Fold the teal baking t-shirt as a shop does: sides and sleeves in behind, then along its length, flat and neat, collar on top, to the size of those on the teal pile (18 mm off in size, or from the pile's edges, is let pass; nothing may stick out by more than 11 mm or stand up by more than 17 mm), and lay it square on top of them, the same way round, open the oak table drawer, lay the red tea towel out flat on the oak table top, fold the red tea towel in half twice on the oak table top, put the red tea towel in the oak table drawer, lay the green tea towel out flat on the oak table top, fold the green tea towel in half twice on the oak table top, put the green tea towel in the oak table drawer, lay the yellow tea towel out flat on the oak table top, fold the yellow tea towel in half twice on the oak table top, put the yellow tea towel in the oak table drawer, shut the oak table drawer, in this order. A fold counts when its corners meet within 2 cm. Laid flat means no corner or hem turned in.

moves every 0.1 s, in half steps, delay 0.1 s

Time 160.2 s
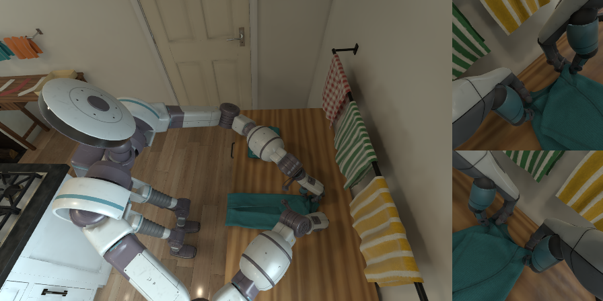C554 R566764323504600501598496518000t523551651i530570655m506568653e453704239 L571769361505600498406505534017t521460653i530424654m506423655e476716464

L506494499t500510500i500490500m500490500
L506496499502502501500t500511500i500489500m500489500
L507494497
L507492497
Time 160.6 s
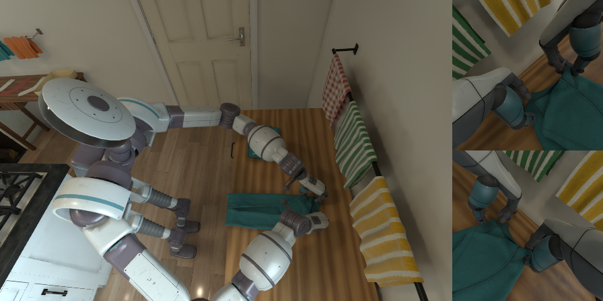C554 R566764323504600501598496518000t523551651i530570655m506568653e453704239 L572767361505600499407505535039t521472653i530412654m506412655e476715463

L508490498501502503500
L508490498
L506494499
hold
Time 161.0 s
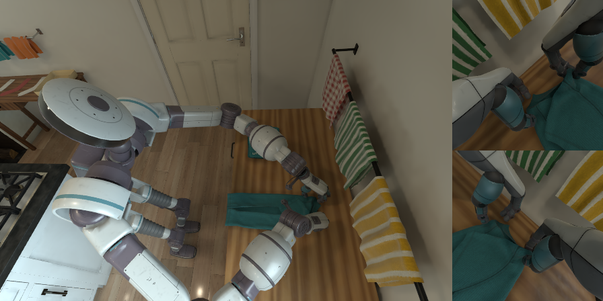C554 R567764323504600501598496518000t523551651i530570655m506568653e453704239 L574766360503600499407503536044t521474653i530410654m506410655e478714462

hold
L506502502500498500500t500501500i500499500m500499500
L512504500500496500500
L514508500500494500500t500504500i500497500m500496500
L514512500500492500500t501502500i500499500m500499500
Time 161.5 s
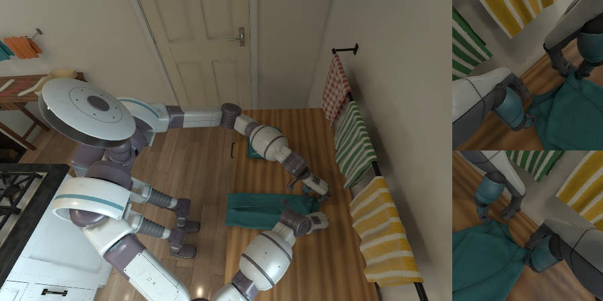C554 R566764323504600501598496518000t523551651i530570655m506568653e453704239 L575766361503600499406503535045t521474653i530409655m506409655e478714461

L509516501t501503500i500498500m500498500
L503518499m500499500
L500520500e498502499
L499520502t500501500i500499500
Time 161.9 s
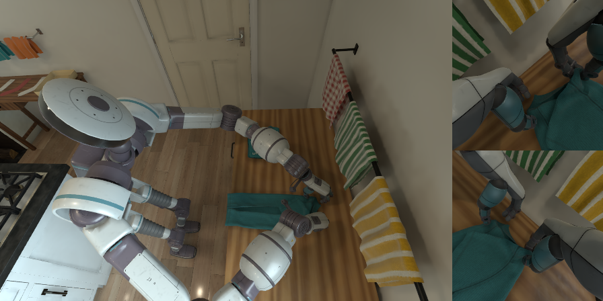C554 R567764323504600501598496518000t523551651i530570655m506568653e453704239 L577769360503600499405503531050t522477653i530407655m506407655e478715459

L499514502
L497514501
hold
hold
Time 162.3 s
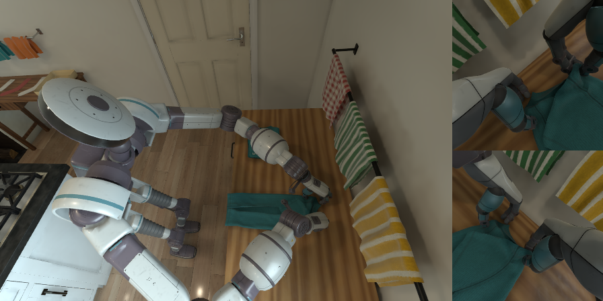C554 R566764323504600501598496518000t523551651i530570655m506568653e453704239 L577772361503600499405503531052t522478653i530406655m506406655e478716459

hold
L500502500
L500506500
L500508500
L500508500
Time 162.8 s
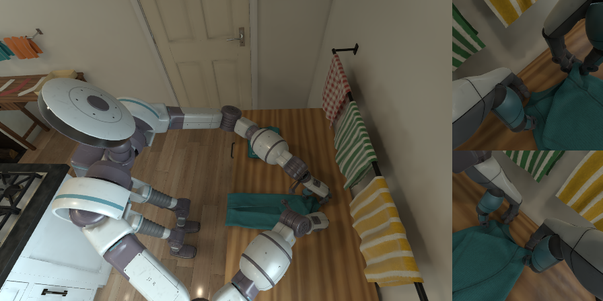C554 R566764323504600501598496518000t523551651i530570655m506568653e453704239 L577773361503600499405503531052t522478653i530406655m506406655e478716459

hold
hold
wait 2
L497508501t500499500i500501500m500501500
L496508502t500495500i500503500m500502500
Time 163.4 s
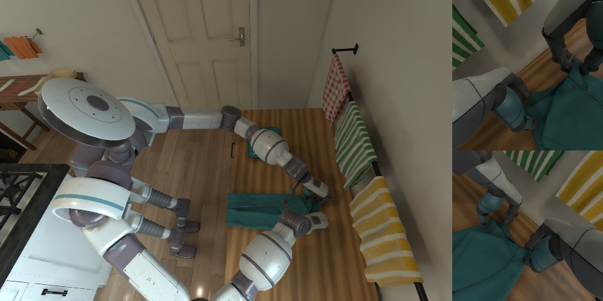C554 R566764323504600501598496518000t523551651i530570655m506568653e453704239 L577773360503600499405503532051t521477653i530406655m506406655e478716459

L496508502t500499500i500501500
L494508501
L493508503t501493499i500505499m500503499
L495508504t501487498i500510498m500505498
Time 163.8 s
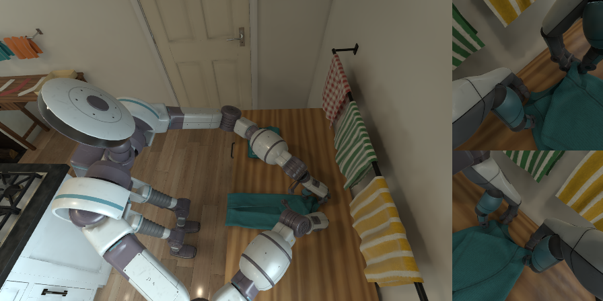C554 R566764323504600501598496518000t523551651i530570655m506568653e453704239 L576773361503600499405503532046t521474653i530407655m506408655e477716459

L495508504t502483497i499512498m500507498
L494506501t501485497i499509498m500506499
L494506501t501489498i500507499m500506500
Lt500493499i500506500m500505500
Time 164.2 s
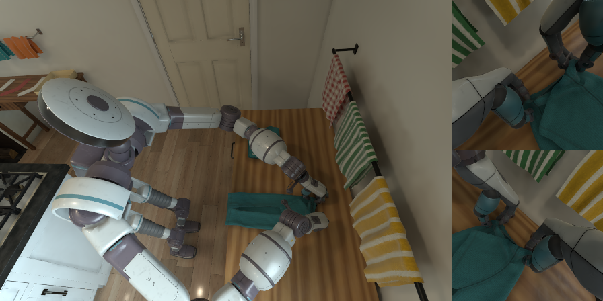C554 R566764323504600501598496518000t523551651i530570655m506568653e453704239 L574774361503600499405503531020t522458650i529420652m506415653e477717460

L496504502t500495500i500505500m500504500
L494506501t500495499i500505499m500504499
L494506501t500494499i500506499m500505500
L496506502
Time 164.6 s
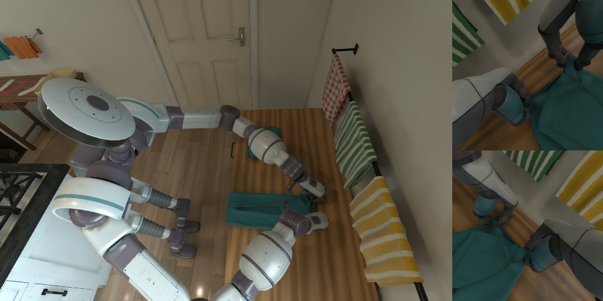C554 R566764323504600501598496518000t523551651i530570655m506568653e453704239 L573774362503600499405503531009t522452649i530425652m506421652e476717461

L496506502t501495499i500506499m500504500
L494506501t501495499i500506498m500504499
L494506501t501495499i500507498
L493506503t501495499m500503500
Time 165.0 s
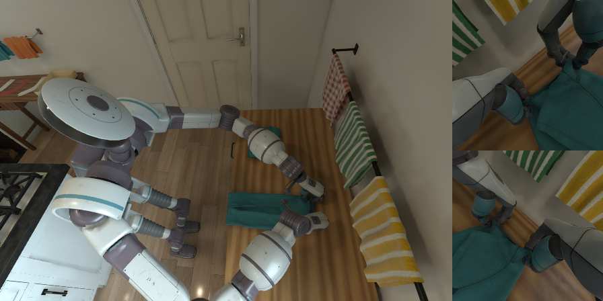C554 R566764323504600501598496518000t523551651i530570655m506568653e453704239 L572774362503600499405503531002t522449649i530426653m506427652e475718462

L496508502i500507498
Lt501495499i500508498m500502500
L499508502i500509498
Lt501494499m500502500
Li499509498
Lt501494498i499510497m500503499
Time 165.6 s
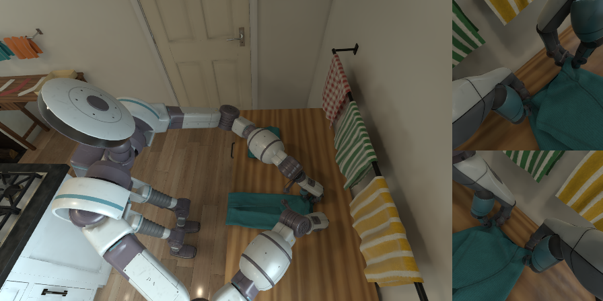C554 R566764323504600501598496518000t523551651i530570655m506568653e453704239 L572774362503600499405504531000t523448650i530426654m506429653e475718463

Lt501493498i499511497
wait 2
Lt501492498m500502500
Lt501492497i500511496m500503500
Li500512496
Lt501491497
L499498502500500500500
L493494503m501502499
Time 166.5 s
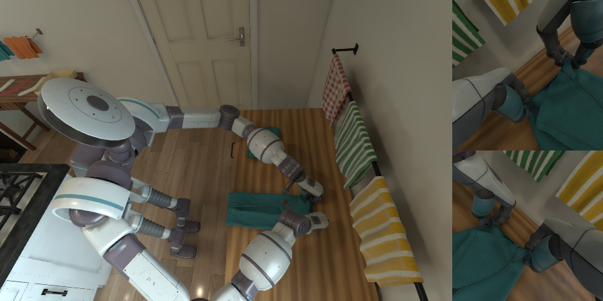C554 R566764323504600501598496518000t523551651i530570655m506568653e453704239 L571774362503600499405504532000t522448650i530427654m506432653e475718463

L491488503i500512496m501503499
L492482502501502498500
L490476501
L490478501500502500500t501490496i499512496
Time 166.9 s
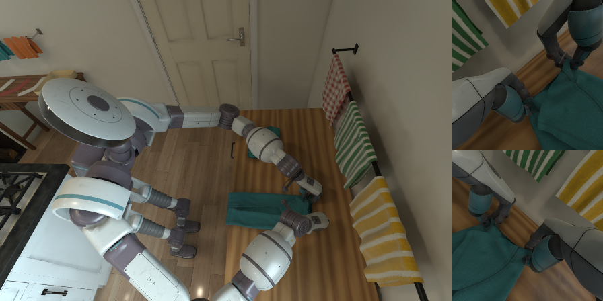C554 R567764323504600501598496518000t523551651i530570655m506568653e453704239 L570771363504600499405504532000t523448651i530428654m506432653e475717464

L492478502500502500500
L492478502500502500500
L494484501500502500500
L497492501
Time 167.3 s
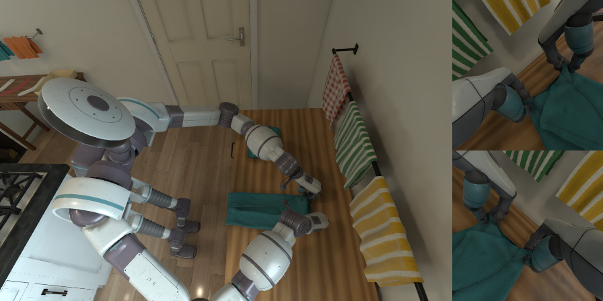C554 R567764323504600501598496518000t523551651i530570655m506568653e453704239 L568767363505600499406505533000t523448651i530428654m506433653e474716466

hold
hold
hold
hold
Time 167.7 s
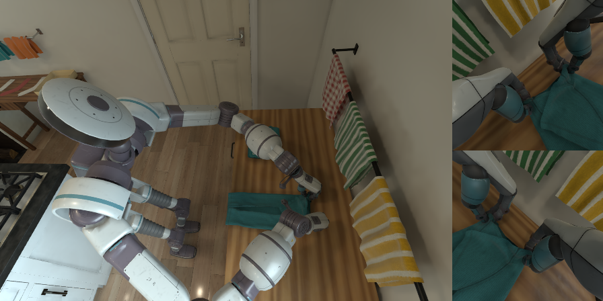C554 R567764323504600501598496518000t523551651i530570655m506568653e453704239 L568765363504600499406505534000t523448651i530428654m506433653e474716467

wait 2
R496488500502500497500 L496488500499500497500
R490474501502500494500 L490474501499500494500
R481460500500502493500 L482460503497500493500e495486523
R475450503501502491500 L475450503497502491500
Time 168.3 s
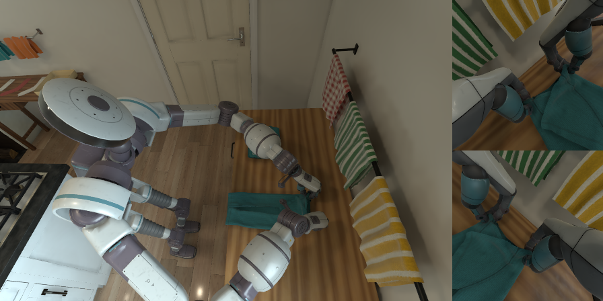C554 R565759323508600501598492517000t523551651i530570655m506568653e451703237 L566761363508600498406508534000t523448651i530428654m506433653e474714469

R472446503502500489500 L471448505497502491500
R468452506504500491500 L468452506497500491500
R466456502504500491500 L466456504497500491500
R463460502502500489500e477488473 L463458505497500491500
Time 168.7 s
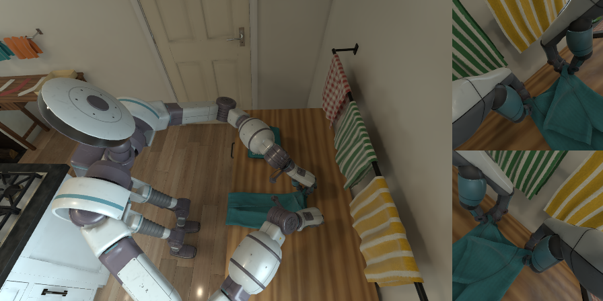C554 R559749324515599503597485517000t523551651i530570655m506568653e448702233 L560751364515599495407516534000t523448651i530428654m506433653e472713474

R459460505501500487500 L459462505495500490500
R453462506503500485500 L455464507494500487500
R449466505503500485500 L448468507495500485500e473502538
R445470505503500485500 L447468509495500485500
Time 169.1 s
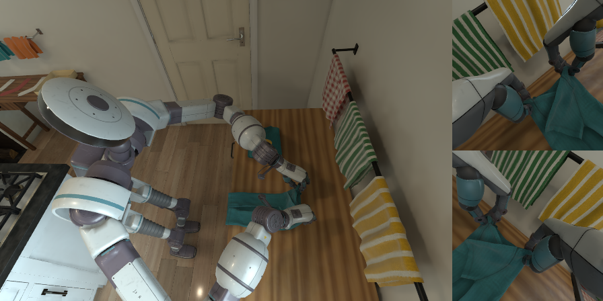C554 R550740325526597505595474516000t523551651i530570655m506568653e442701227 L551742365524597491409525533000t523448651i530428654m506433653e467713481

R446474506504500486500 L448474507494500487500
R452480505503500488500 L453482506496500488500
R463486505501500491500e480496483 L463488505498500492500
R475492503500500496500e487496487 L475492503499500494500
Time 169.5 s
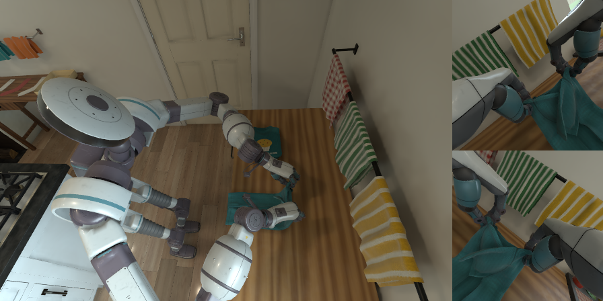C554 R539734326536593506592463515000t523551651i530570655m506568653e433702220 L540736366534593488412536532000t523448650i530428654m506433653e460715489

R487496501 L487496501
R497500501500500500500 L497500501
hold
hold
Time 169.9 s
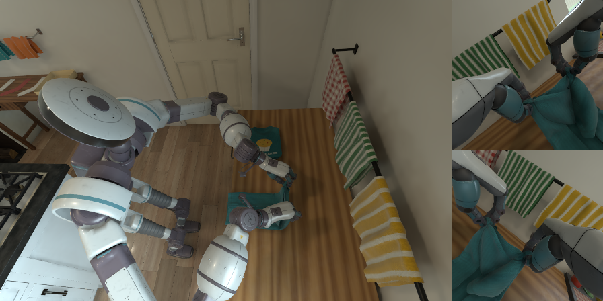C554 R537734326537593507591462515000t523551651i530570655m506568653e432702220 L539736366535593488413538532000t523448650i530428654m506433653e460715490

hold
B493499500
B480498500
B464497500
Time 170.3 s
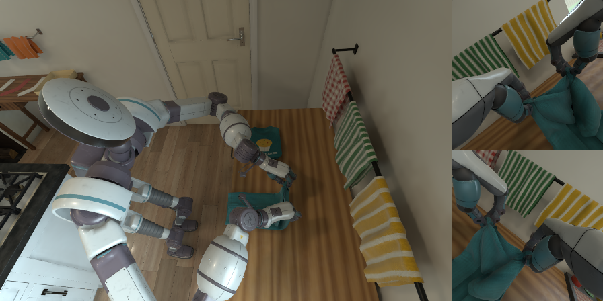C554 R535735326536593507592463515000t523551651i530570655m506568653e429702220 L537737366535593488413537532000t523448650i530428654m506433653e456715489

B452496499
B447496499
B450496500
B459497500
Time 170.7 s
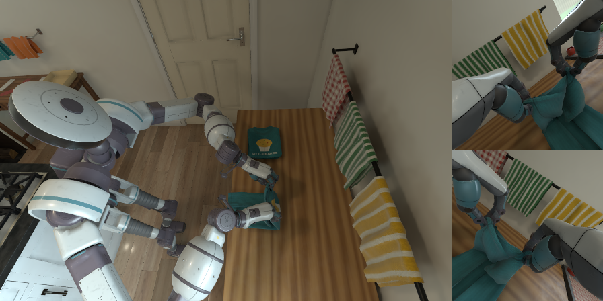C554 R514733326537593507591462515000t522551651i530570655m506568653e412702220 L516735366536593487413538532000t523448650i530428654m506433653e440715489

B472498500
hold
hold
hold
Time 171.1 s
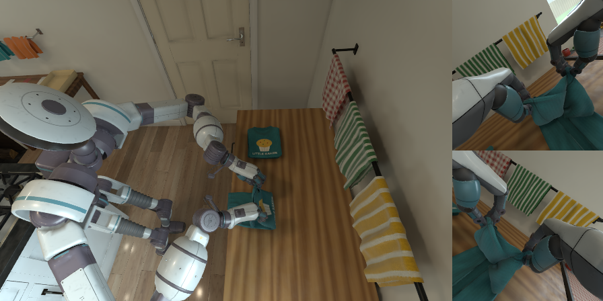C554 R504733327538592507591462515000t522551651i530570655m506568653e400702220 L506735367536593488413538532000t523448650i530428654m506433653e427715490

hold
hold
hold
hold
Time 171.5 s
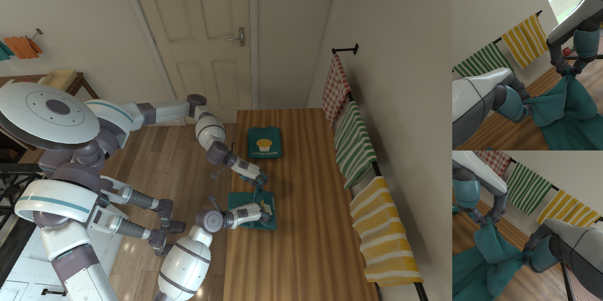C554 R505734327537593507591462515000t522551651i530570655m506568653e400702220 L507736366535593487413538532000t523448650i530428654m506433653e428715490

hold
hold
hold
R488504504500500496500 L488504504499500494500
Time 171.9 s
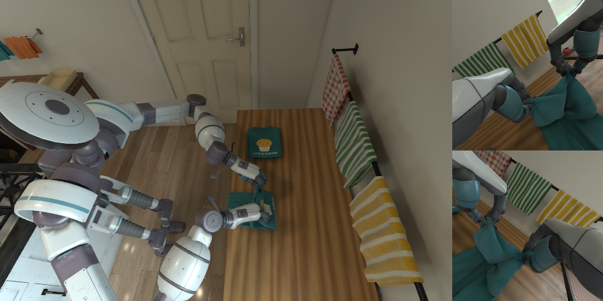C554 R505734326537593507591462515000t522551651i530570655m506568653e400702220 L507736366535593488413537532000t523448650i530428654m506433653e428715490

R476510508502500489500 L477512509496500488500
R464520512503500481500 L467522514494500484500
R456526512503500476500 L459526519492500478500
R451532514505500474500 L455530518490500475500
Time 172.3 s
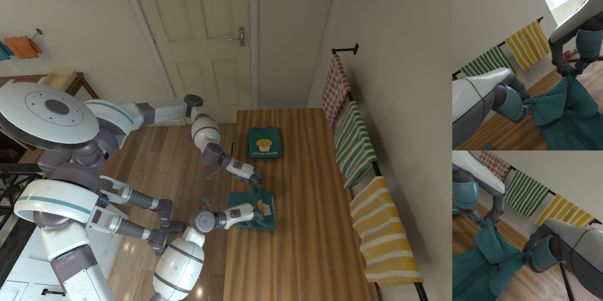C554 R500737328546588508587453515000t522551651i530570655m506567653e396707219 L502739368543589484417546531000t523448650i530428654m506433653e422719493

R454532513505500474500e451546495 L454532516490500475500e433538530
R455532511505498474500e450544496 L456534512492500476500e434536524
R459536509505498474500e446546499 L460536510492500476500e433540519
R458538506505500474500e446548503 L461538508492500476500e432540513
